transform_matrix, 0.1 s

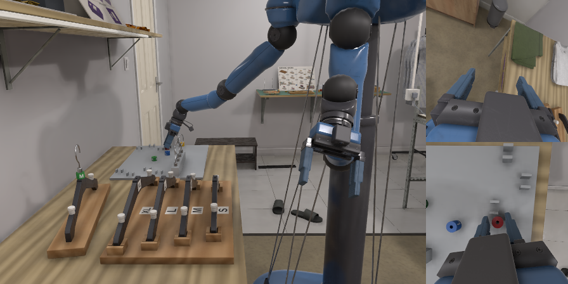R 497 -710 36, 43 -3 -90, -6 -100 0, 36. L 335 539 258, 40 50 -77, 91 -31 27, 94. Base. Camera 731 1122 528, -25 -93 -25, -96 26 -2
right matrix: 0.900 -0.065 0.431 0.497 -0.059 -0.998 -0.028 -0.710 0.432 0.000 -0.902 0.036; gripper: 0.036
left matrix: 0.104 0.912 0.397 0.335 0.805 -0.312 0.505 0.539 0.584 0.267 -0.766 0.258; gripper: 0.094
base: 0.000 0.000 0.000

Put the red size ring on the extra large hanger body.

right matrix: 0.901 -0.065 0.429 0.497 -0.059 -0.998 -0.029 -0.710 0.430 0.001 -0.903 0.035
left matrix: 0.104 0.912 0.397 0.335 0.805 -0.311 0.505 0.539 0.584 0.267 -0.767 0.258
